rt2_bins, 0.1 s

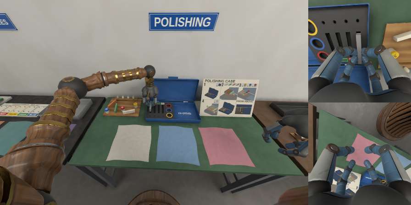R 359 -530 1079, 0 0 -100, 34 94 0, 50, tips 0 -35 179, 34 0 179, 0 34 179, -34 0 179. L 752 56 930, 0 -1 -100, -67 74 -1, 14, tips 0 18 177, 16 -3 177, 3 -16 177, -15 4 177. Base. Camera 119 0 1503, 75 3 -66, 4 -100 0

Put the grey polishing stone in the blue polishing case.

0 128 128 128 128 128 128 190 128 128 128 128 128 128 128 128 128 128 128 128 127 128 127 128 128 128 255 128 128 128 128 128 128 128 128 128 128 128 128 128 128 128
